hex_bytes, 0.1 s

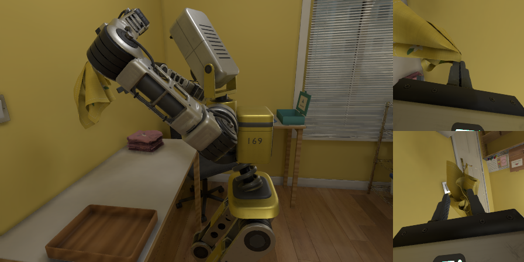R -294 84 885, -60 34 -72, 77 0 -64, 39. L -350 -34 802, -83 47 30, -45 -88 16, 2. Base. Camera 1302, -1 29 96, 100 4 0

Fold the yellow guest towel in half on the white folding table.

80380380B800800800A4E800800800800800800FFC800800800
